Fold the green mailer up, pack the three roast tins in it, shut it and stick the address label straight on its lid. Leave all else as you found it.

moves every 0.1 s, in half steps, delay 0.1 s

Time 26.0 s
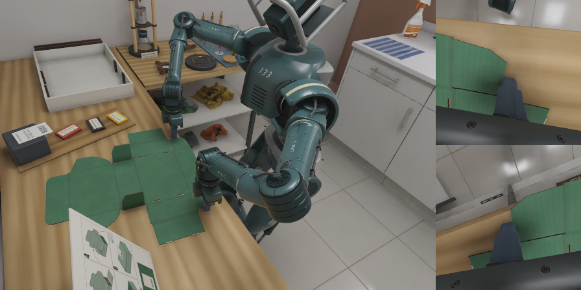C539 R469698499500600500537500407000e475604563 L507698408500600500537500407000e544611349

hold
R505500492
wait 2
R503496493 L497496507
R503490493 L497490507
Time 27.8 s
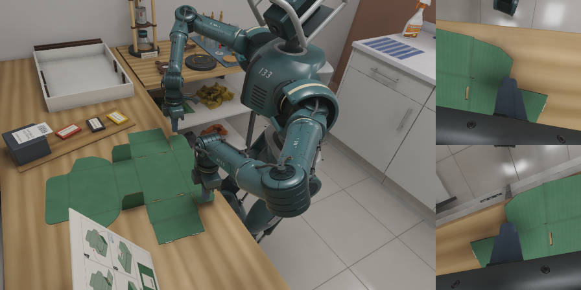C539 R469690497500600500537500407000e476601564 L506689409500600500537500407000e545609349

R497544507 L503544493
R503514493 L495514508
R506484484 L494484516
R508466483 L494466516
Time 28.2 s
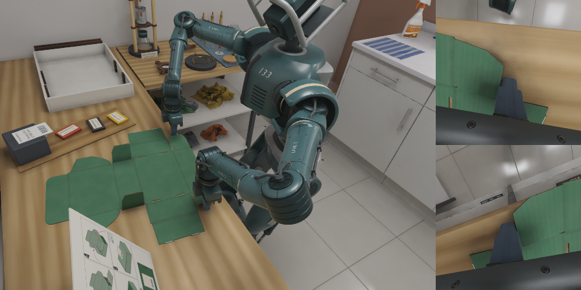C539 R469697498500600500537500407000e475604563 L507696408500600500537500407000e544611349

R511458476e499474487 L490458525
R514458470500500500500e496472476 L487458532
R516462459 L484462541
R519470452 L481470548e450482525
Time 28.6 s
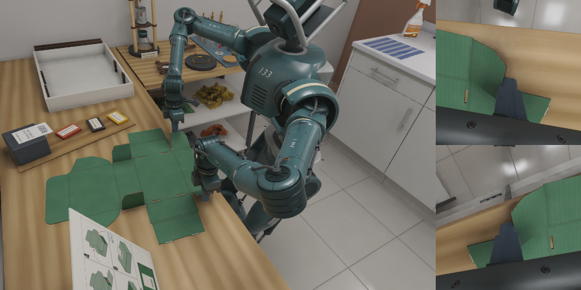C539 R470689494500600500537500407000e475599560 L505689412500600500537500407000e541609350

R522478445 L478478555e441482531
R522486445497500499500 L477486556503500501500e444488531
R522500445490500495500 L478500555510500505500
R522514445480500491500 L478514555520500509500
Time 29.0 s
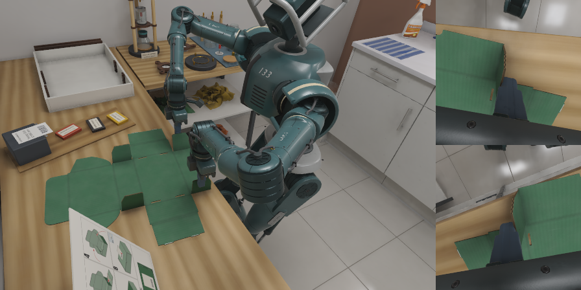C539 R475684482500600499537499407000e473598550 L500684424500600501537501407000e528606357

R521526451476500489500 L479524549524500508500
R518532458477500491500 L481532541523500509500
R513536468478500493500 L486536530521500510500
R509538477481500493500 L491538523520500509500
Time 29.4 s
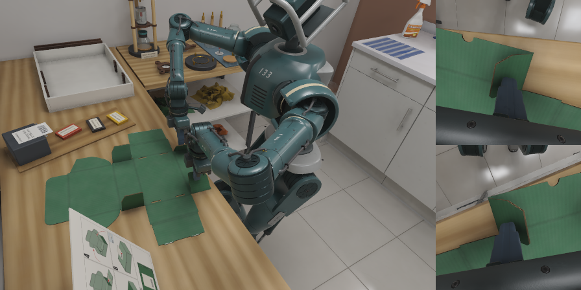C539 R479689474506599485537484408000e472604550 L497688433494599515537516408000e527611358

R506534487487500494500 L494534513
R503528491e498516497 L497528509504500502500
R502516496
R500498500 L500498500
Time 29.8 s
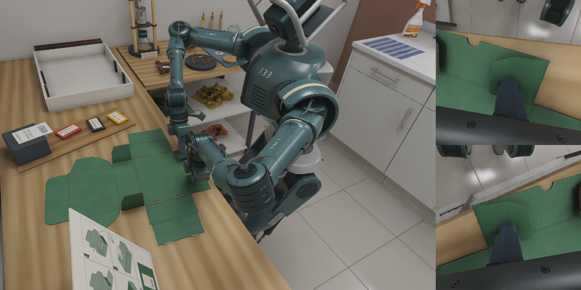C539 R480696470510596476536474410000e471610550 L495696437490597524536526410000e527616358

R498454504 L502454496
R497410509501500502500 L503410491
R491392523507500503500 L509392480496500498500
R487406532509500503500e517438527 L514404470492500495500e532442487
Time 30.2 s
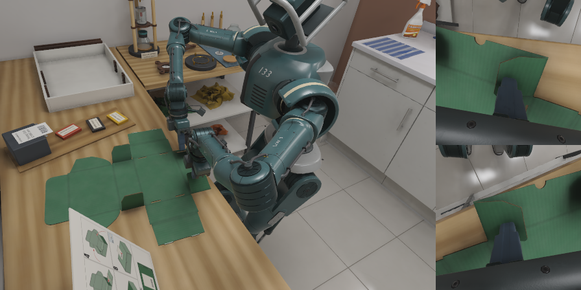C539 R480684471509597476536475410000e473602555 L496684435490597524536526410000e532609355

R489442524508500502500 L511440476492500495500
L503478491
hold
R500502500
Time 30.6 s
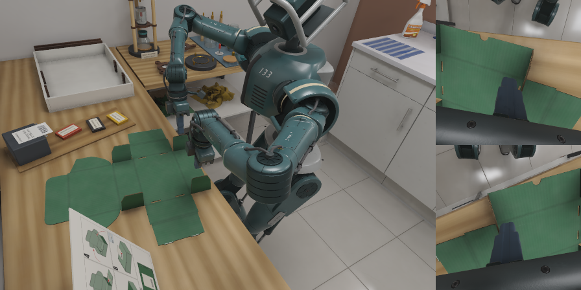C539 R478674475508598481536479409000e475597557 L498673431492598519536521409000e535604354

hold
hold
hold
R483502466508500505540 L502502496497530502540
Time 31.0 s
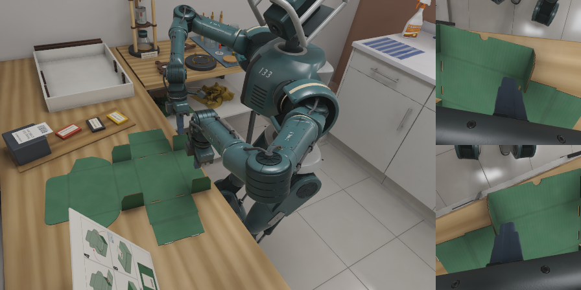C539 R478674475508598481536479409000e475597557 L498673431492598519537521409000e534604354

R467504431517500508540 L506502494491558504540
R460506412522500507540 L507502488489570505540
R461508414520500509540 L506500491491572504540
R467526426517500508540 L507500493491572504540
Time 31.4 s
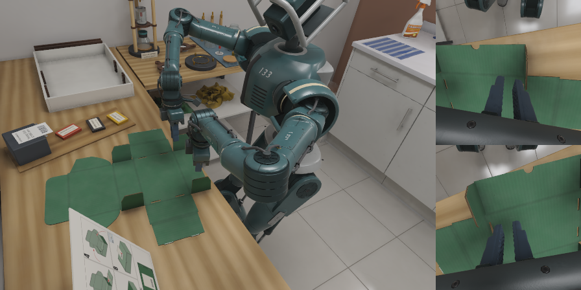C539 R473675464504599490537489408020e471596541 L498674430496599516505517402019e533604354

R475548443513498506540e503524410 L506500494489572505540e487490506
R485574469507500503540e501538442 L505502492489572505540e488488508
R493586490501500502540e499546472 L503502491491570504540e490490507
R498576501498500501540 L506504491491572504540
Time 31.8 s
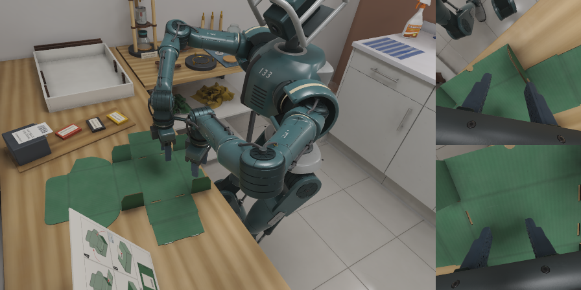C539 R467686452501600500537500407060e471604520 L500674428501600509449508414060e531602356

R500550500498500501540 L506506491491570504540
R500536500 L506516491489572505500
R501530502 L503530491492566505500
R501528502 L501562494495544503500e484520508
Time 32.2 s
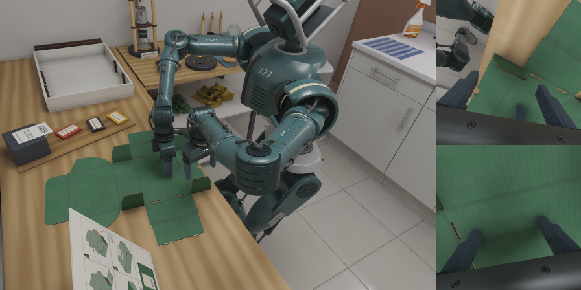C539 R467697452500600500537500407096e471610519 L501676426501600502413502450096e529603357

R500526500 L501588497497520502500
R499528503 L500582500
L497556499
L496530498
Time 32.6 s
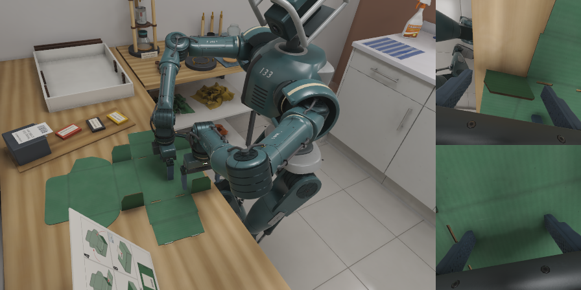C539 R467698451499600500537500407104e471610518 L501691426500600500407500463104e525610359

hold
hold
hold
hold
hold
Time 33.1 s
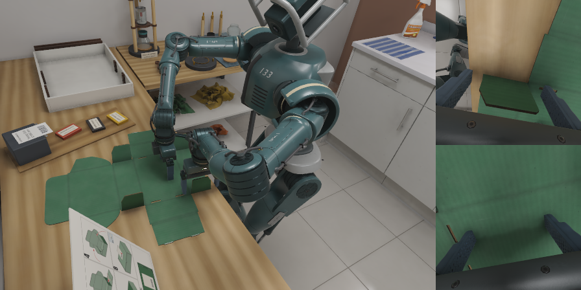C539 R467698451499600500537500407104e471610518 L501694426499600500407499463104e525611359

L494500499
hold
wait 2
L495504496
L490506495
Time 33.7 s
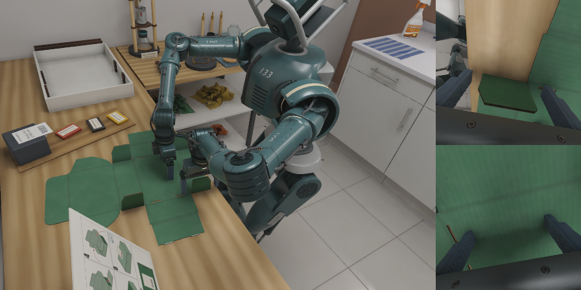C539 R467698451499600500537500407104e471610518 L501694426499600500407499463104e525611359

L486500493499502498500
L484488494500502500500
L484476494499500503500
L485470495497500507500
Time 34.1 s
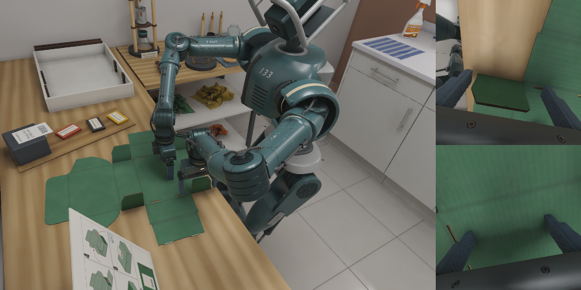C539 R467698451499600500537500407104e471610518 L498692424499600500407499463104e525609359

L485466495497500509500
L483464492497500509500
L476464489497500509500
L472464490495500510500
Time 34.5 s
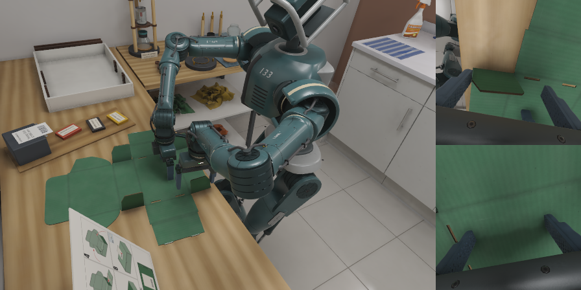C539 R467698451499600500537500407104e471610518 L496685423493600497407492463105e527606358

L465468487495500510500
L461470485495500510500
L455476482495500510500e501480502
L451484479496500512500
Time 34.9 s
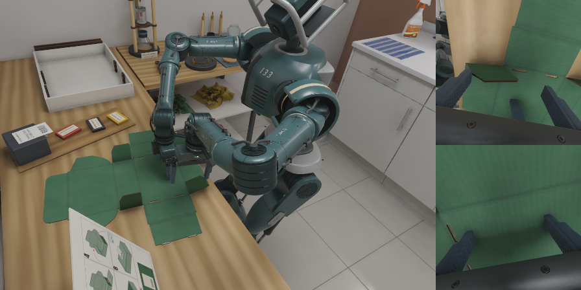C539 R467698451499600500537500407104e471610518 L491679422487599495408486464105e528603358

L445492478497500509500
L446502475495500508500
L444512477
L449520476
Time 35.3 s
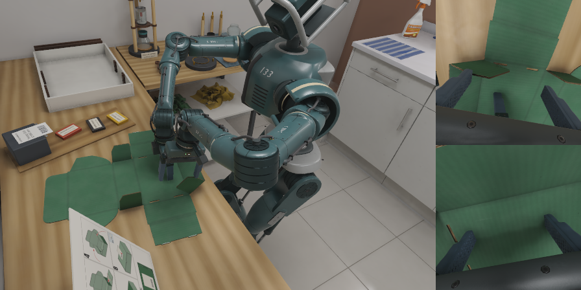C539 R467698451499600500537500407104e471610518 L481674418482598493408481464104e527601359

L454524477
L463526479
L470524484
L476522485
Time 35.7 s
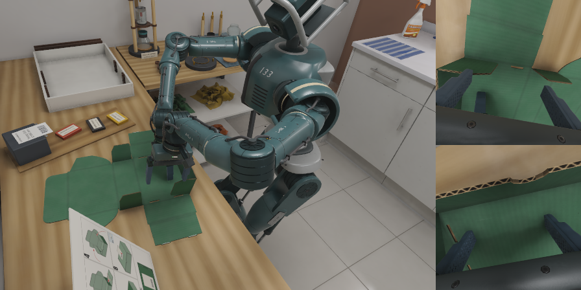C539 R467698451499600500537500407104e471610518 L473676415482598493409481464104e526602359

L483524489
L490524492
L497520495499500503500
hold
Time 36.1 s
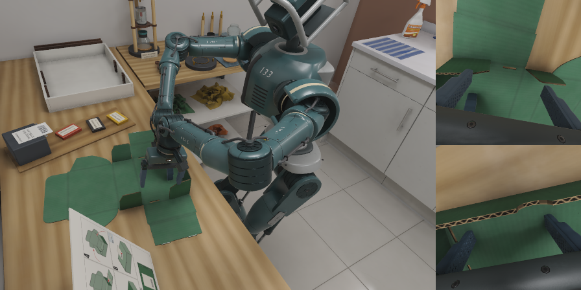C539 R467698451499600500537500407104e471610518 L470677413481598493409480464104e525603360

L501518497
hold
R502526503
R502518503
R502502503 L499518498
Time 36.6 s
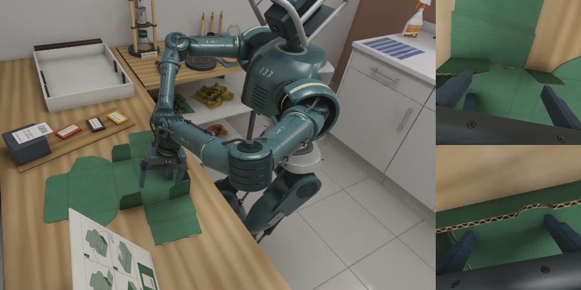C539 R467698451499600500537500407104e471610518 L470677413481598493409480464104e526603359

R505464504499502498500e499472510
R510420505499504498500e501444516
R516392506
R524398511500502500500 L504514500
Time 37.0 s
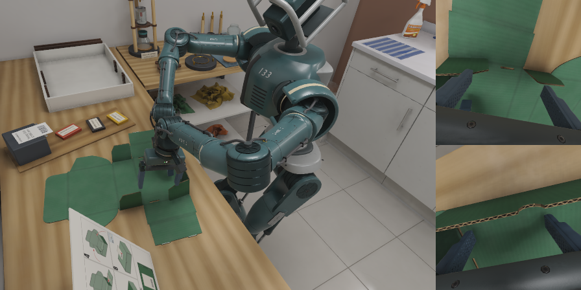C539 R468690452500600500536500407105e471604520 L469678413481598493409480464104e525603360

R541438516
R554484520
R541514516
R516528506
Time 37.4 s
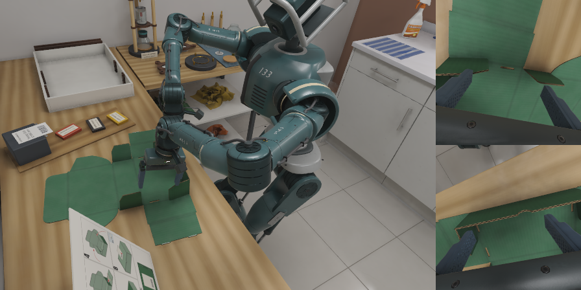C539 R476676455500600500535500406105e472595525 L469677413481598493409480464104e525603360

R503532501
R499530498e499510491
R500526500
hold
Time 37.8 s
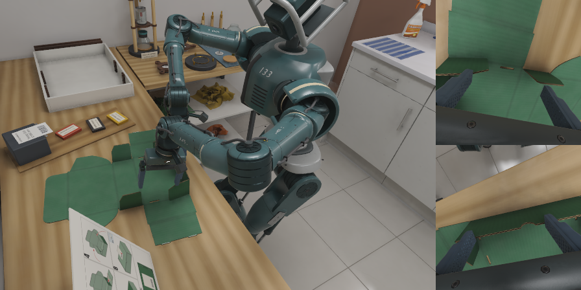C539 R478679456499600500535500406105e472596525 L469677413480598493409479464103e525603360

hold
L492478495500500496500e499486503
L475448490502502492500e497474507
L441458479505502485500e480484517
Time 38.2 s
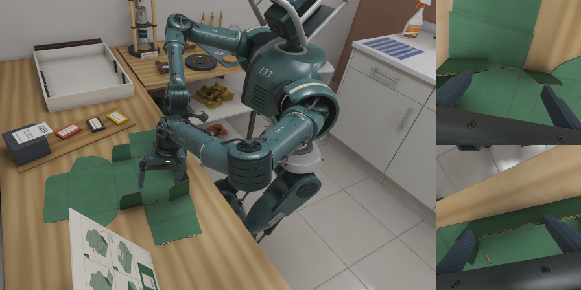C539 R478679456499600500535500406105e472596525 L469676412482598493409480464104e525602360

L418496470509502477500e459508532
L416534469509502477500e446526542
L429558475507502481500e447538544
L459584484504502488500e463548531
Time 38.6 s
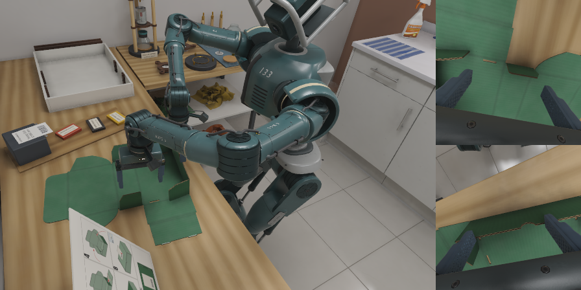C539 R478679456499600500535500406105e472596525 L453674407497600499406496465104e515605368

L483600492e479548519
L498588497
L499562498
L497530499
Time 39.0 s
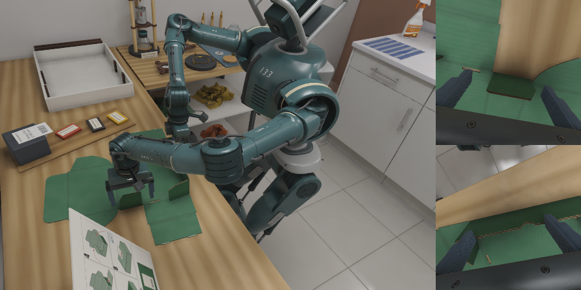C539 R478679456499600500535500406105e472596525 L449691406500600500406500465104e512613371

hold
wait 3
L499504498
hold
hold
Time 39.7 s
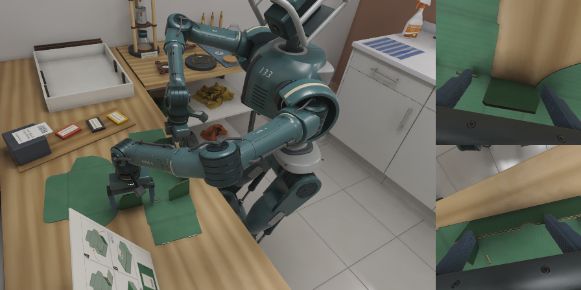C539 R478679456499600500535500406105e472596525 L449693406500600500406500465104e512614371

L499504498
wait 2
L503506501
L508508505
L513500506
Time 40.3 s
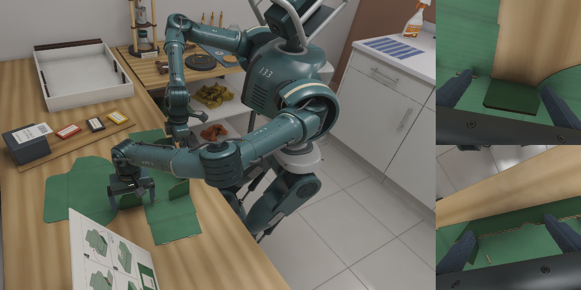C539 R478679456499600500535500406105e472596525 L450694406500600500406500465104e512614371

L513490506
L511478502501500497500
L509472503503500493500
L514468507503500491500
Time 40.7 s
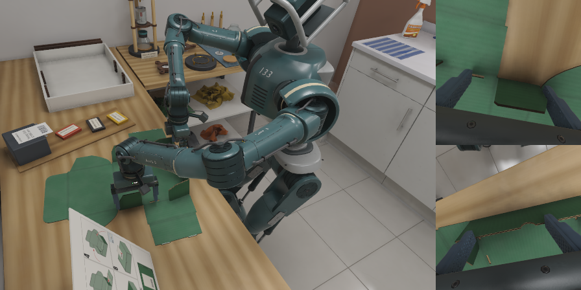C539 R478679456499600500535500406105e472596525 L452691407500600500406500465105e514612369

L520466509505502490500
L525468510505502490500e506482494
L528468510504500488500e505476497
L533472514504500488500e507480496
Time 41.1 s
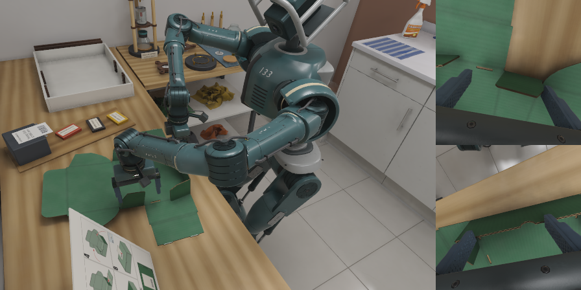C539 R478679456499600500535500406104e472596525 L456683408505600502406506466105e515607368

R501526502 L537476517504500488500e511492491
L542480518503500491500e515494486
L548490519503500491500e516494485
L554500520503500491500e514492489
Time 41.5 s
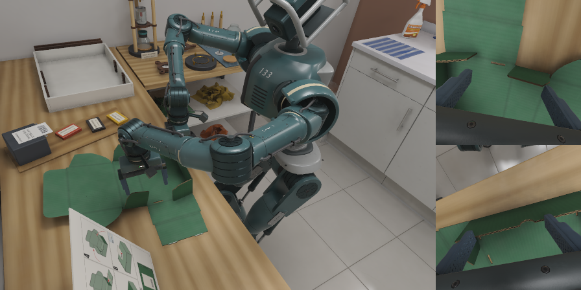C539 R478679456499600500535500406104e472596525 L461677410509600503407509465105e517605366

L551508520e512498490
L538516514
L520520506
hold
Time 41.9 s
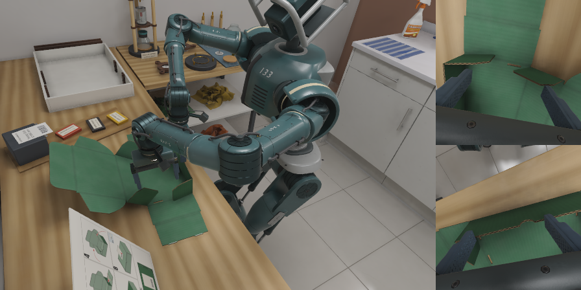C539 R478679456499600500535500406104e472596525 L469675413508600503407509465105e521603363

hold
L512522500505500490460
L514526500505500490460
L518530502502500489460
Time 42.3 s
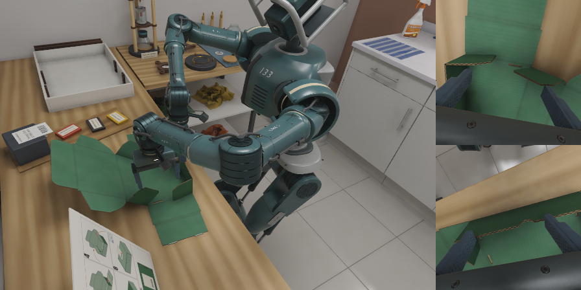C539 R478679456499600500535500406104e472596525 L470675413508600503407509465098e521603363

L519534504502502489460
L519538504505502490460
L516540502505500490468
L516538502502500492500
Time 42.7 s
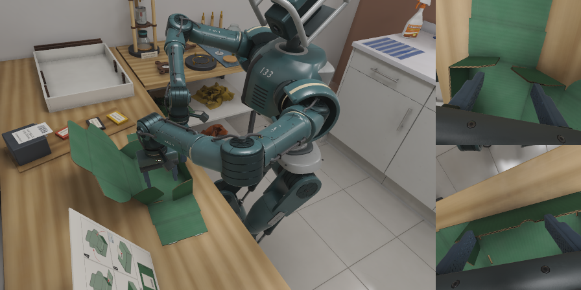C539 R479679456499600500535500406104e472596525 L472676414509600503406509466061e522604362

L514536500502500496500
L509538499499500506500
L502534499495498515500
L498522501495500515500
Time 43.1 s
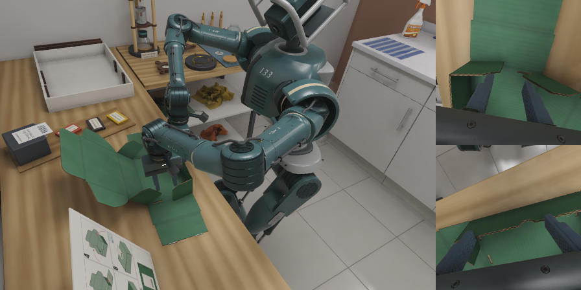C539 R478679456499600500535500406104e472596525 L475681414508600502406508466044e522606362

L498522501498500508500
L497524499499500503500
hold
hold
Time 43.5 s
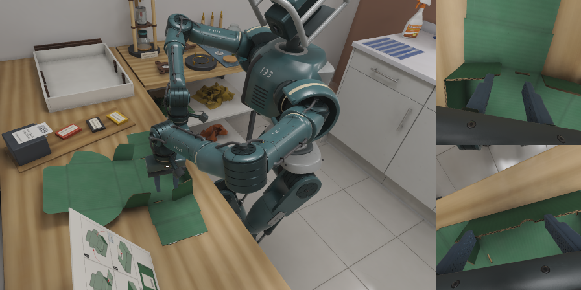C539 R478679456498600500535500406104e472596525 L475683414501600500406501466044e523606361

R500532500506502498500 L497480499
R500536500509502499500 L497446499e513470494
R498536501508502502500 L497448499
hold
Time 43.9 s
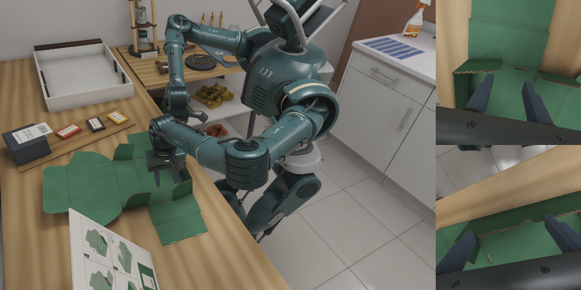C539 R478679456499600500535501406104e472596524 L475676415500600500406500466044e524603361

hold
hold
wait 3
L495502496
hold
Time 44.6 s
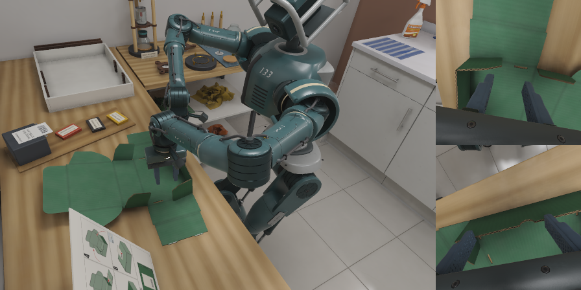C539 R478679456499600500535501406104e472596524 L475674415500600500406500466044e525602360

hold
L496504498
hold
L485496491500500500540
L462482482500500500540
L444478472500498500540
